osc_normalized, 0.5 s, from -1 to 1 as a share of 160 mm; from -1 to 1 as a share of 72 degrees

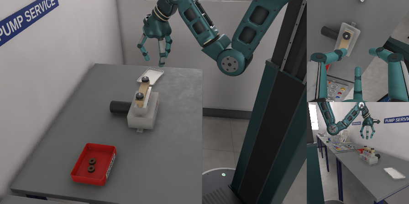R 284 -298 246, 0 0 -100, -77 64 0, 60, tips 0 -38 152, 34 19 152, -33 19 153. Base. Camera 643 434 687, -33 -71 -62, -90 44 -3

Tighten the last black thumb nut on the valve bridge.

done
